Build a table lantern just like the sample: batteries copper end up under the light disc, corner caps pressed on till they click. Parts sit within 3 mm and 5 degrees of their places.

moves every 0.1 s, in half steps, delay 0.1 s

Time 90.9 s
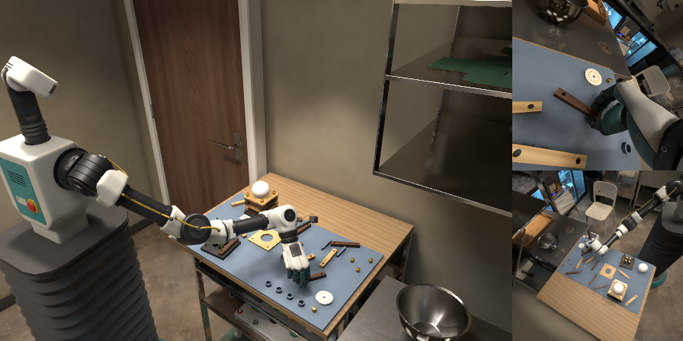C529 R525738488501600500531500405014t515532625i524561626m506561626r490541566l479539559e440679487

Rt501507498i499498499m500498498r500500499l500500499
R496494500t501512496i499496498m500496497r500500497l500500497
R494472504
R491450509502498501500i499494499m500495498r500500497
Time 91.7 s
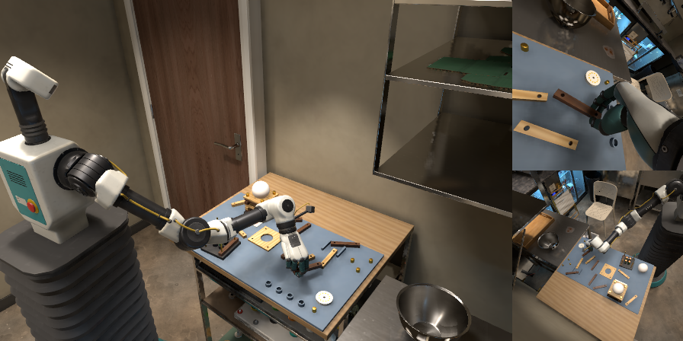C529 R523729493493600504543506410012t515534624i524560626m506561625r490541561l479540555e440679481

R465476563518444530500r500501497l500500498
R465476565519442530500
R464476563519442530500r499501498l500501498
R462476562518442530500
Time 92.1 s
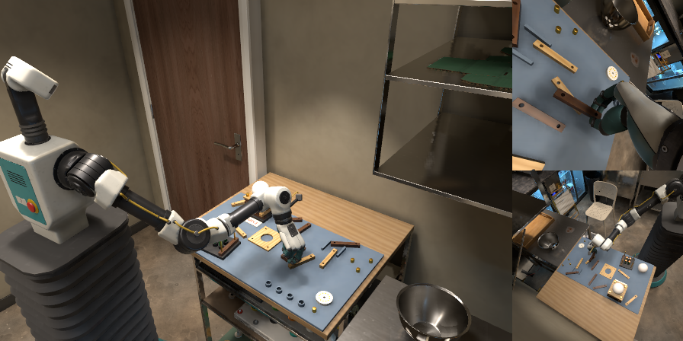C529 R515725505471595508570527434012t515534624i524560625m506561625r491541558l479541553e441678477

R461478559517440525500
R460478557517438521500r500501499l500500499
R458480551517438516500
R456478550518438514500
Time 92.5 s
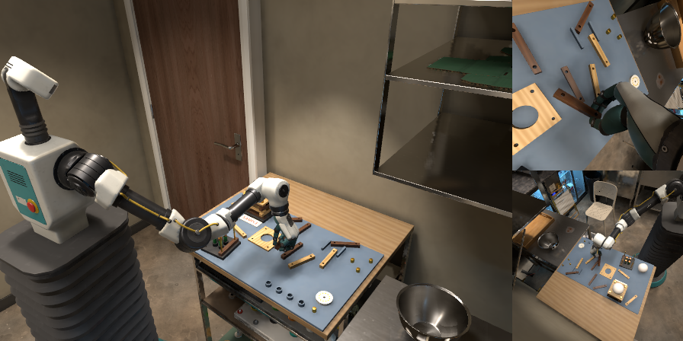C529 R507721518453588502585546475012t515534624i524560625m506561625r490542556l478542551e441677477

R455478548518436514500
R456478546518436514500
R454478545519436513500
R454478545519438513500
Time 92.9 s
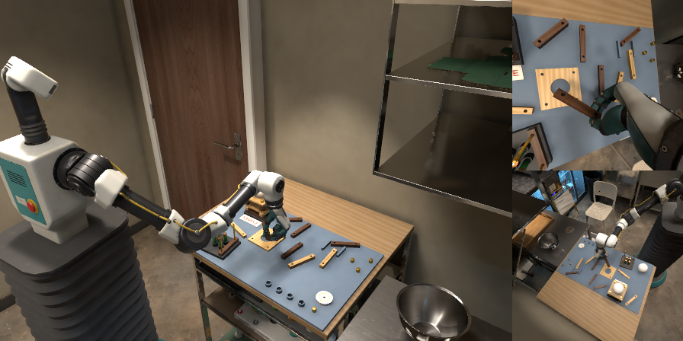C529 R499718525447584491583554512012t515534624i524560625m506561625r490542556l478541551e441677476

R453478543519438511500
R452478540520436509500
R452480535520436504500
R451478533521436503500
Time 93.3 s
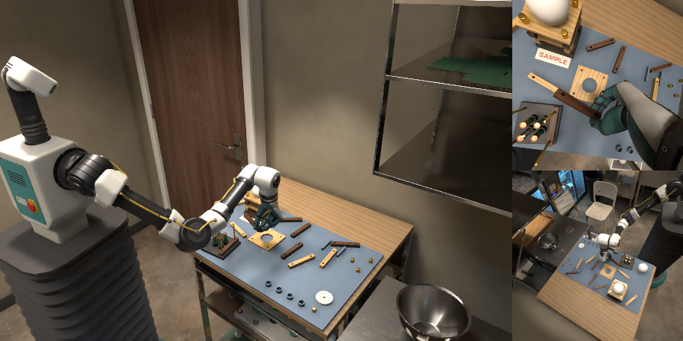C529 R490714533448583479566555552012t515534624i524560625m506561625r490542556l478541551e441677477

R449478530522438501500
R450478528522438501500
R450478528522436501500
R451478527523438503500
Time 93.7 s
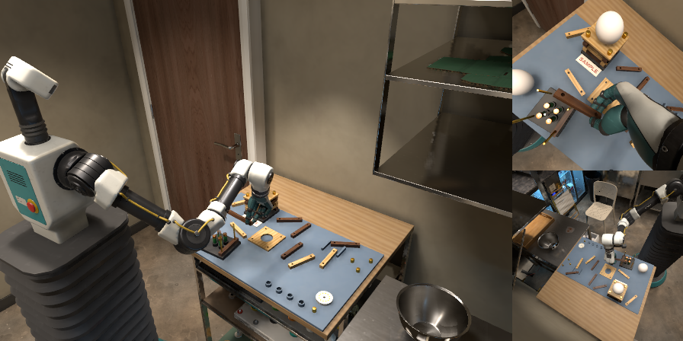C529 R482711539459586470537545581012t515534624i524560625m506561625r490542556l478541551e441677476

R449478526523438503500
R448478523522438501500
R446478522525438498500
R447478520528438497500
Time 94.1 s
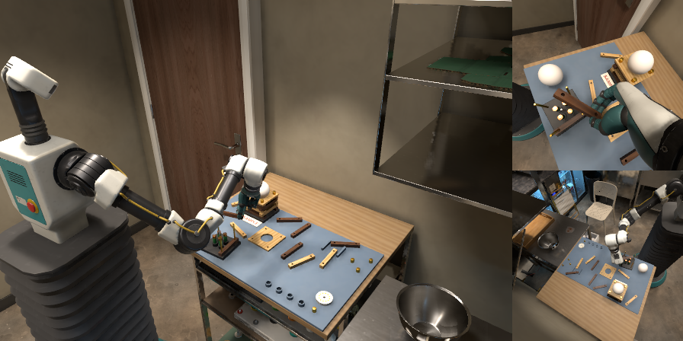C529 R473707544472591468498532595012t515534624i524560625m506561625r490542556l478541551e441678477

R448478519528440497500
R447480516528440497500
R447480516528440495500
R447480516528440495500
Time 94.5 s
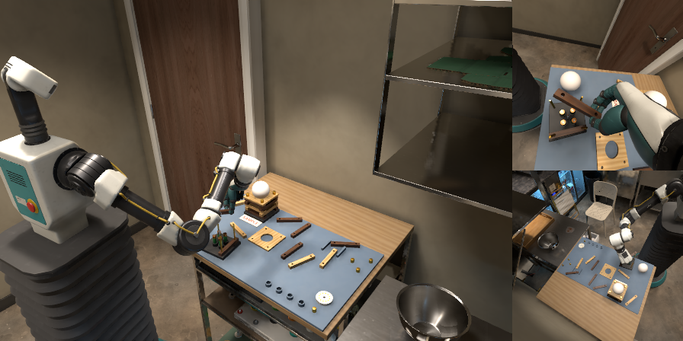C529 R463704547486596477460515590012t515534624i524560625m506561625r490542556l478541551e440678475

R448480514530440496500
R450484513528442497500
R456496511525448498500
R463512510521458498500
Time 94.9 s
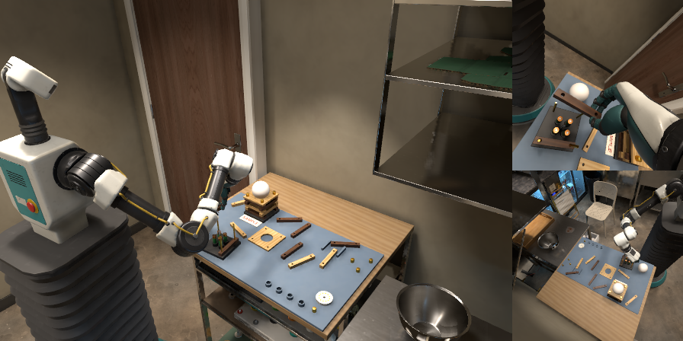C529 R454701551496600493428502569012t515534624i524560625m506561625r490542556l478541551e440679475

R475534507512474499500
R486544502
R496534500
hold
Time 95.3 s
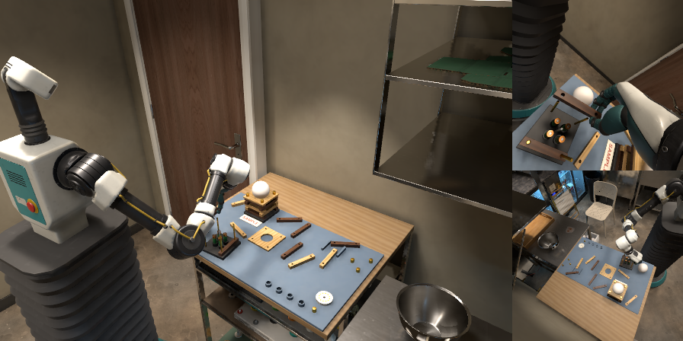C529 R450708552497600500418498557012t515534624i524560625m506561625r490542556l478541551e436683477

hold
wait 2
R496500500501502498500
R496502498500502496500
R497506497501502494500
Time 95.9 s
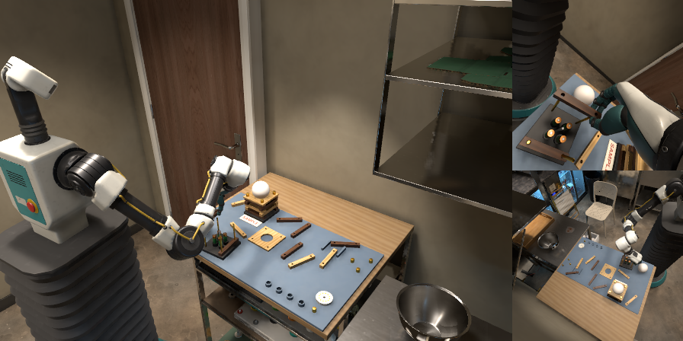C529 R450709552497600500418498557012t515534624i524560625m506561625r490542556l478541551e435684476

R498506499501502494500
R498508499501502494500
R498508499
R498508499
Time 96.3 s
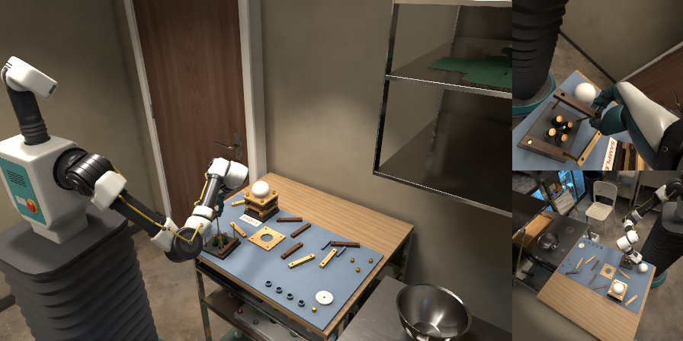C529 R451711552501600500419501558012t515534624i524560625m506561625r490542556l478541551e434685475

R497508501
R497508501
R497510501
R496510500
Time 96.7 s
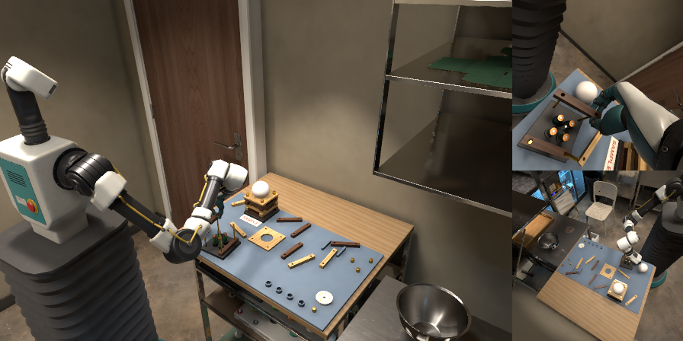C529 R451713552502600500419501558012t515534624i524560625m506561625r490542556l478541551e433686475

R496510498
R496508498
R498510499
R496510498
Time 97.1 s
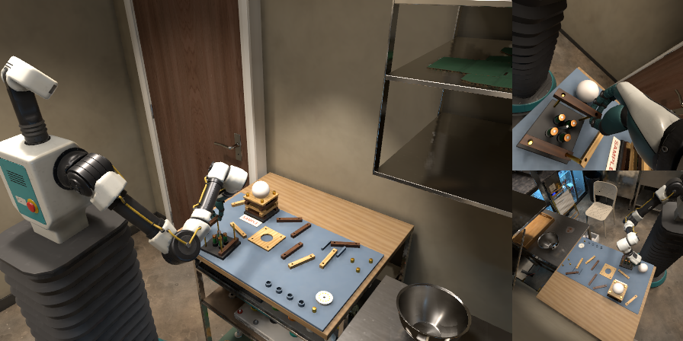C529 R450716552502600500419501558012t515534624i524560625m506561625r490542556l478541551e432687475

R496510498
R496508498
R497510501
R498510499
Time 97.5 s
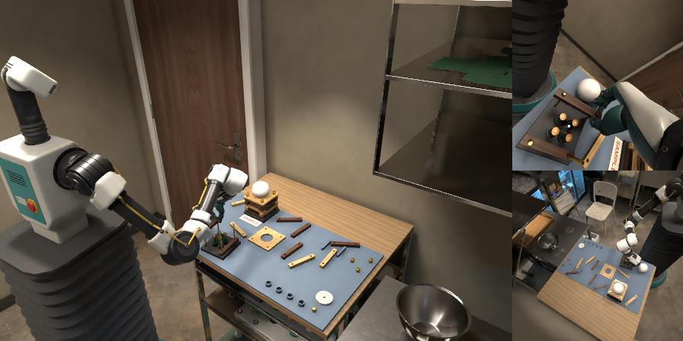C529 R450718552502600500419501558012t514534624i524560625m506561625r490542556l478541551e431688475

R496510498
R496508498
R496510500t503510497i499496499
R498510499
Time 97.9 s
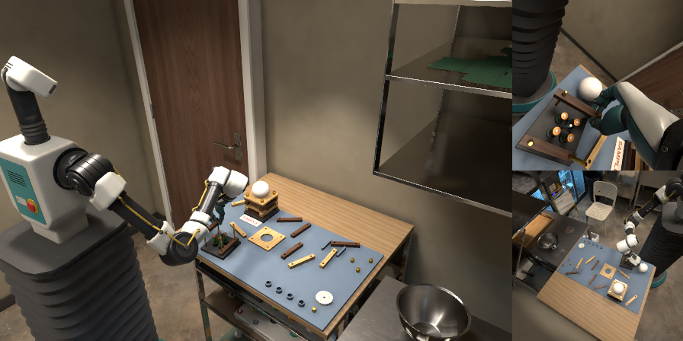C529 R450720552502600500419501558012t514534624i524560625m506561625r490542556l478541551e430689475

R498510499
R496510498
R496510500
R496508500
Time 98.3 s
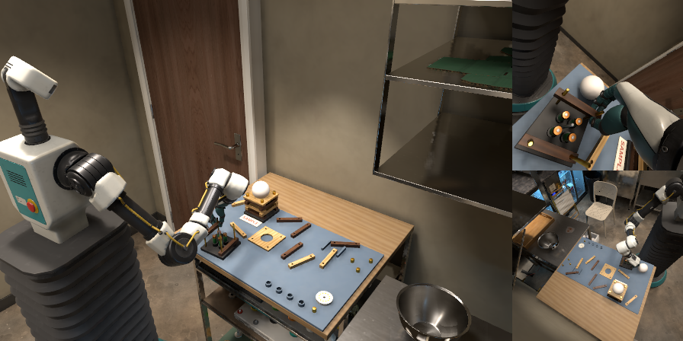C529 R451723552502600500419501558012t515534624i524561625m506561625r490542556l478541551e429690476

R496508498
R496510498
R496510498
R496510498
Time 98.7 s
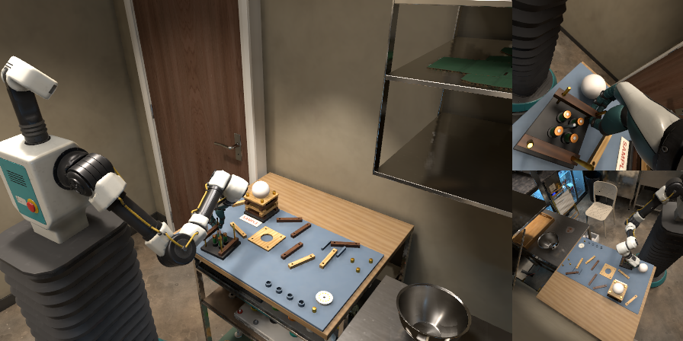C529 R450725552502600500419501558012t515534624i524560625m506561625r490542556l478541551e427691476

R496510498
R496510498
R496510498
R496510498
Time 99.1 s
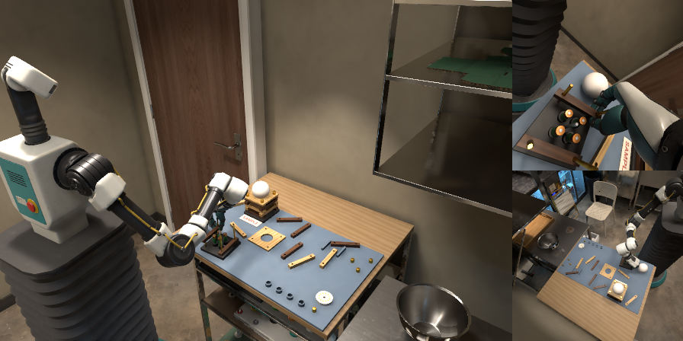C529 R450727552502600500419501558012t515534624i524560625m506561625r490542556l478541551e427691476

R496510498
R496510498
R496510498
R496510498
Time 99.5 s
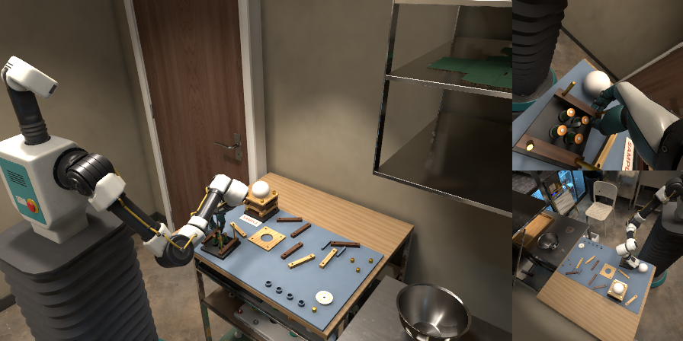C529 R450730552502600500419501558012t515534624i524560625m506561625r490542556l478541551e425692477

R496510498
R496510498
R496508498499500502500
R497508501497500503500
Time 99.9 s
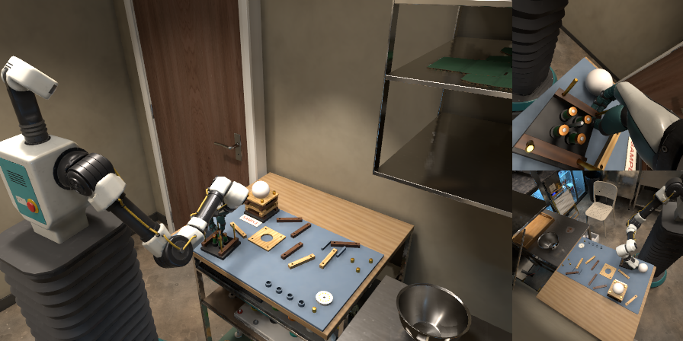C529 R450732552502600500419501558012t515534624i524560625m506561625r490542556l478541551e425693477

R497506501
R496494498501500498500
hold
hold
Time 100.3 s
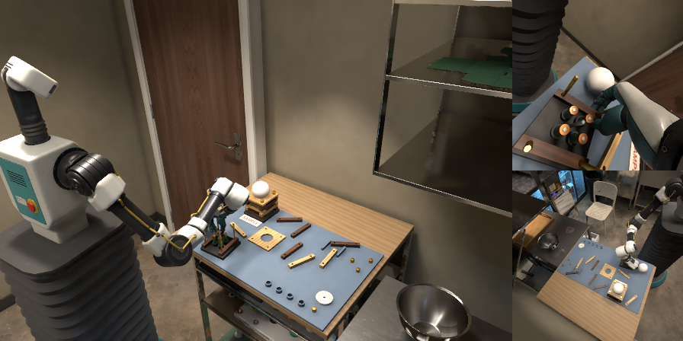C529 R450733552501600499419501558012t515534624i524560625m506561625r490542556l478541551e424693478

hold
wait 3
R498500499
R498502499
R498506499
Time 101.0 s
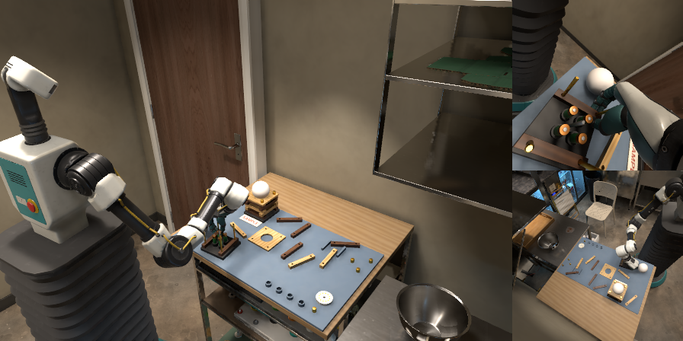C529 R450733552501600500419501558012t515534624i524560625m506561625r490542556l478541551e424693478

R498506499
hold
hold
hold
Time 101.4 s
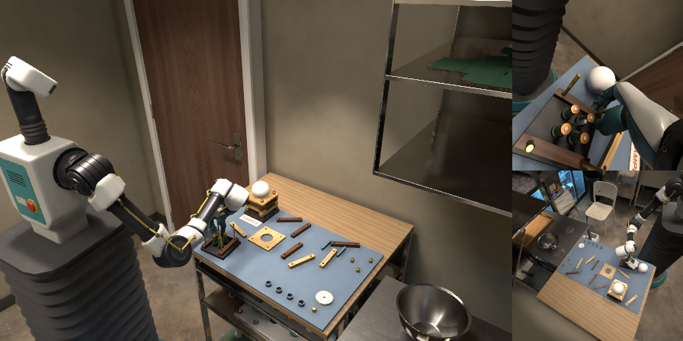C529 R451734552501600500419501558012t515534624i524560625m506561625r490542556l478541551e424693478

Rt501505499i500498499m500498499
R496496498t500499500i500501500m500501500
R496494498t500498500i500503500m500502500
R498488499t500496500i500504500m500504500
R497468501i500504500m500504500
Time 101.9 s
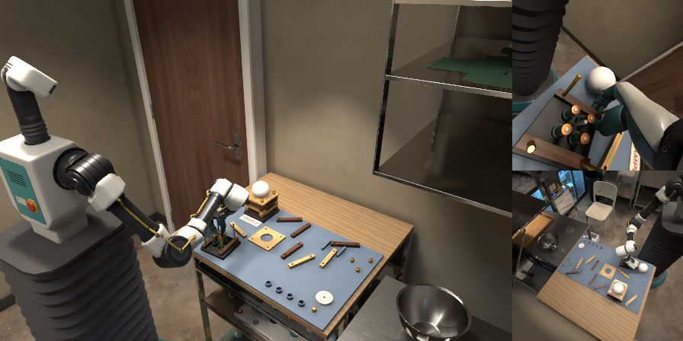C529 R450734551501600499419501558016t515532625i524562625m507563625r490542556l478541551e424693478

R499442502t500497500i500502500m500502500r500499502l500499501
R499408502r500499504
R499384502500502500500l501498505
R507388499499512502500r500499506l501499504
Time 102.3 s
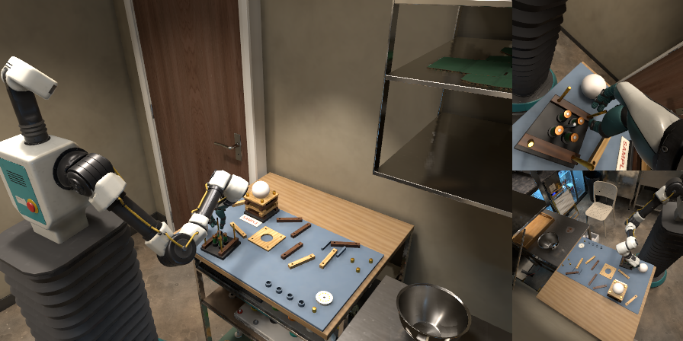C529 R451722551502600500419502558022t515529624i524565625m507565625r490541559l478540552e428690476

R519412497499526502500t500498500i500501500m500502500
R526450496499544502500r500499505l500500502
R529480498500558500500r500500502
R533500495500566500500i500501500r500500502l500500502
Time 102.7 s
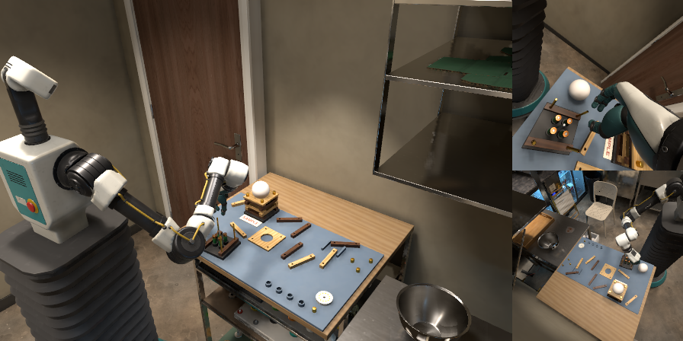C529 R454707551501600499433501574024t515527624i524566625m507567625r490540565l478539557e437681470

R535504496503568499500
R537506495503566499500l500500502
R537506496501566498500
R538506497500566500500l501500501
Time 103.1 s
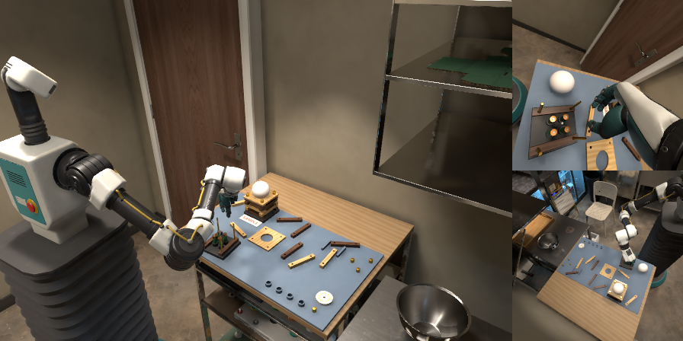C529 R462708550500600499471501596025t515527624i524567625m507567625r490540566l478539559e439673457

R538506497500566500500
R537506495501566498500
R536508492501566498500
R537508490501568498500
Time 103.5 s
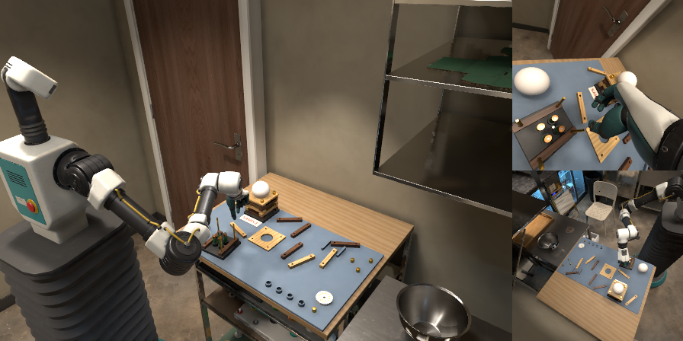C529 R470710549500600499516501599025t515527624i524567625m507567625r490540566l479539559e438673452

R540508489500568500500
R541506487500568500500
R542506484498568499500
R541506481498566499500
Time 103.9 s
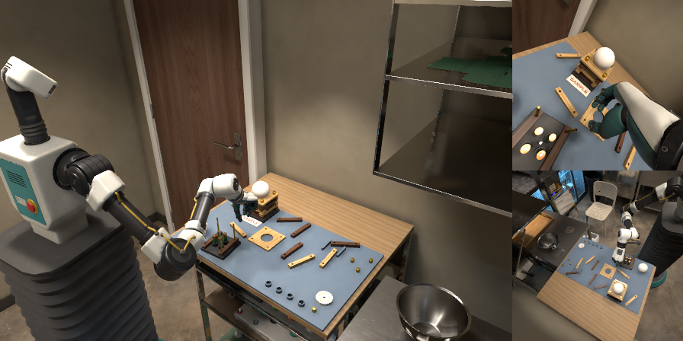C529 R478712546499600500558500582025t515527624i524567625m507567625r490540566l479539559e433679454

R541508477498566499500
R543508473498566499500
R543508467498568499500
R545506463498568499500
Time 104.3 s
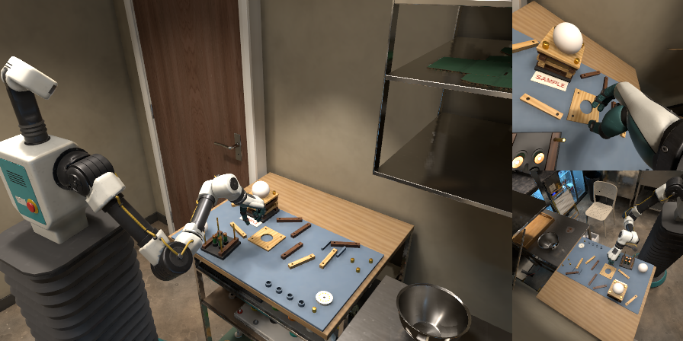C529 R486713541499600500587501549025t515527624i524567625m507567625r490540566l479539559e428686460

R545506457498568499500
R547506453498568499500
R549508449498566499500
R549508449498568499500
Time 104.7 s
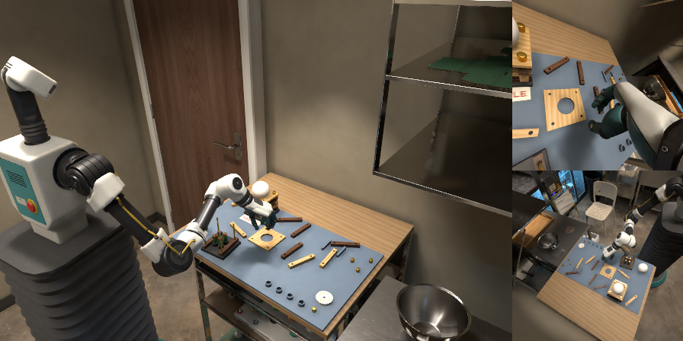C529 R497715531499600500600501500025t515527624i524567625m507567625r490540566l479539559e427689467

R549506449498568499500
R547506449498568499500
R547506449498566499500
R547506449498566499500
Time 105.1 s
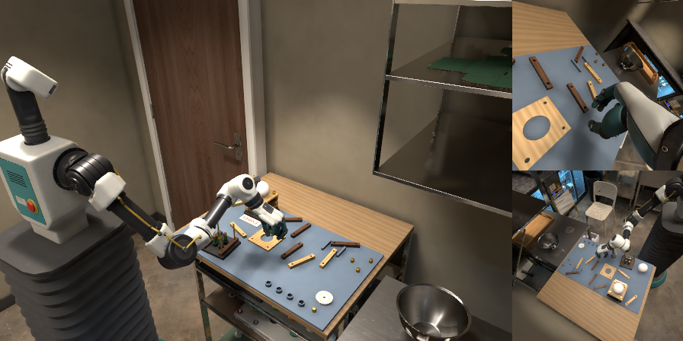C529 R506717522500600500592500461025t515527624i524567625m507567625r490540566l479539559e429689472

R548506451498566499500
R544506454500566500500
R541508457500564500500
R535516461498552499500
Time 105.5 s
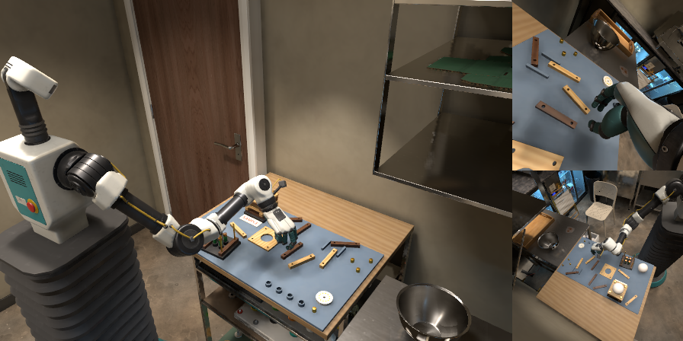C529 R515719513499600500566501425025t515527624i524567625m507567625r490540566l479539559e434685482

R527528468498538499500
R515542480498520499500
R504548491
R496532498
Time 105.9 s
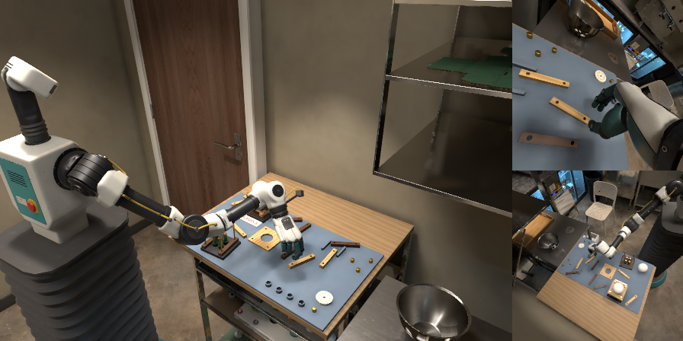C529 R520726507499600500548500412025t515527624i524567625m507567625r490540566l479539559e437682490

R496512498501500498500
hold
hold
hold
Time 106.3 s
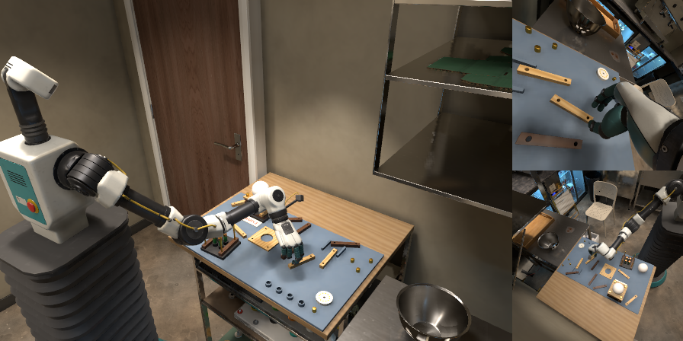C529 R520729507500600500548500412025t515527624i524567625m507567625r490540566l479539559e436682491

R497510501
R496526500
R496540500
R496540500t500505500i500495500m500495500
R497526501
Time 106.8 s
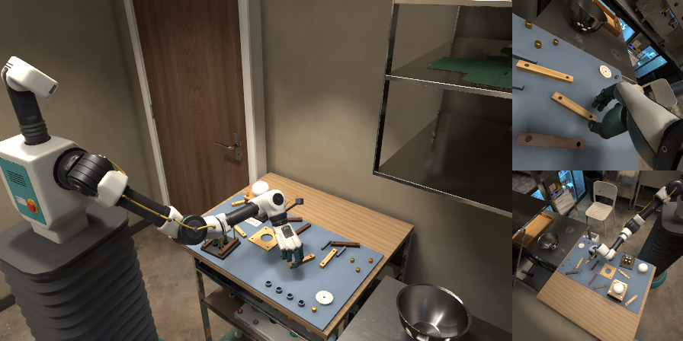C529 R520735507500600500548500412025t515527624i524567625m507567625r490540566l479539559e435683493

R497510501t500505500i500495500m500495500
Rt500505500i500495500m500495500
Rt500504500i500495500m500495500
Rt501500500m500497500
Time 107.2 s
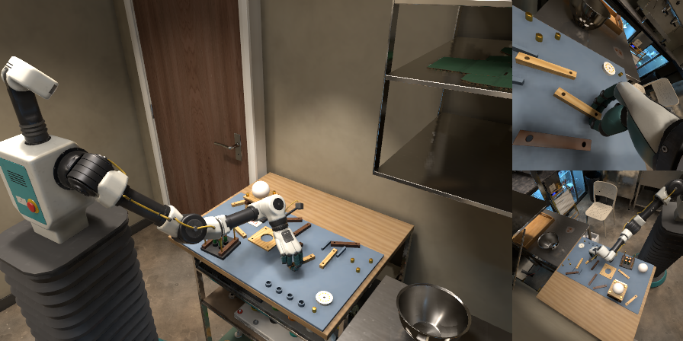C529 R520738508500600500548500412015t515532625i524561626m507562626r490540566l479539559e435683494

Rt501505499i499498499m500498499
Rt501510497i499497498m499497498r500500497l500500498
R496486498t501512496i499497498m499496497
R496462498t501513497i499495499m499495498r500500497l501500497
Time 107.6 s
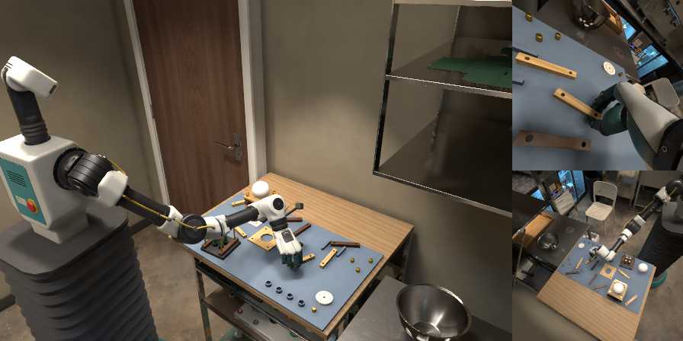C529 R520738508500600500548500412013t515532625i524560625m507560626r490540565l479539559e435683494

R492432508t501511497i499494499r500500497
R483406523i499493498r500500497l501500498
R472408538500484500500m500494498r500500497l500500498
R467432545500462500500
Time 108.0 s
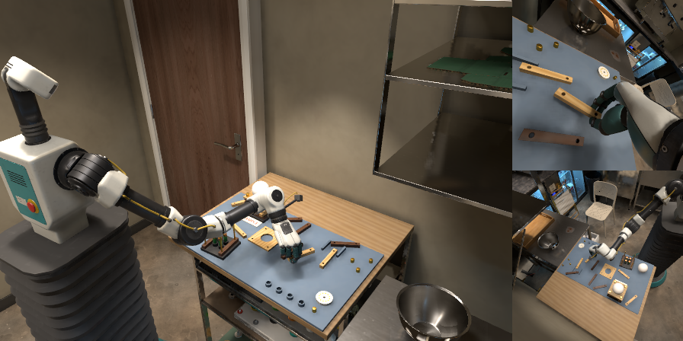C529 R519727509500600500548500412012t515534625i524560626m506560626r490540562l479540556e436683491

R462460551498444499500t500511497r500500497l500500498
R456472564500438500500
R450476574500436500500r500501497l500501498
R447478580500436500500
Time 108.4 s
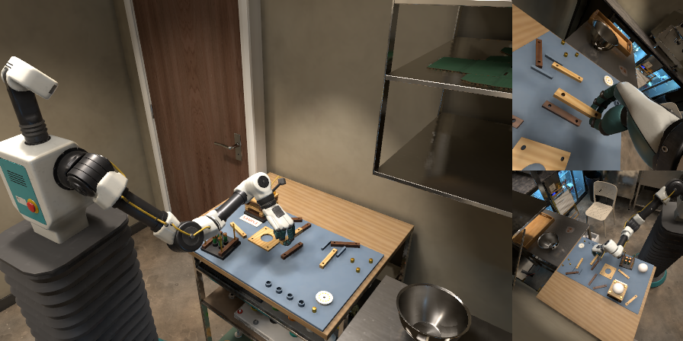C529 R513718520501600500573499431012t514533625i524560625m506560626r490540559l479540553e432687486

R447480580501436498500
R447480581503436499500r499501499l500501499
R446478579502438501500
R447478580500438500500
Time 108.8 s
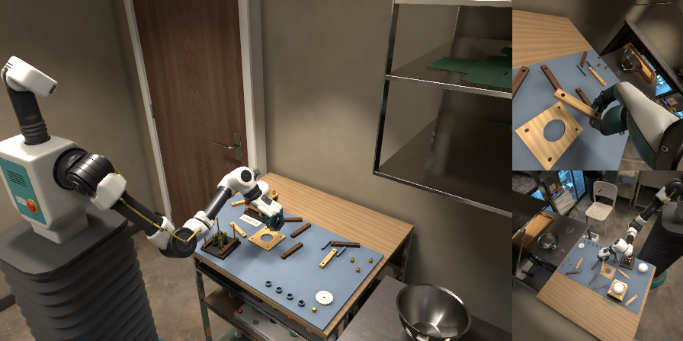C529 R503714535501600500595499468012t514533625i524559625m506560626r490541557l479541552e426692487

R447478580500438500500r500502499
R447478581502436501500
R447478581502436501500
R447478580503436499500
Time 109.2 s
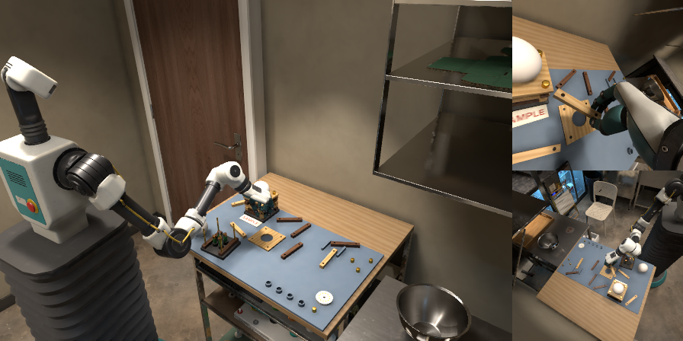C529 R493710551501600500599499510012t514533625i524559625m506560626r490543556l478541551e421695491

R446478577503438499500
R449480576502440501500
R456482566502448501500
R467486551502460501500
